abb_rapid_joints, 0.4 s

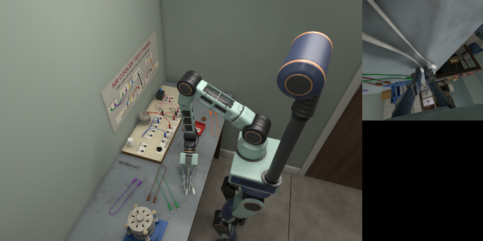R joints 9 61 0 125 73 50 -8, 301 167 23, -18 77 -61, -98 -22 1, 11. Torso joints 429. Base. Camera 89 813 1245, 24 -65 -72, -95 -32 -2
MoveAbsJ [8.7,61.5,0.0,125.4,73.5,50.2,-7.8], vmax, fine, tool0;
g_MoveTo 10.9;
Set_torso [428.6];
Set_base [0.0,0.0,0.0];

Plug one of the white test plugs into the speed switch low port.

MoveAbsJ [8.7,52.9,-0.6,130.0,70.4,52.7,-3.6], vmax, fine, tool0;
g_MoveTo 0.0;
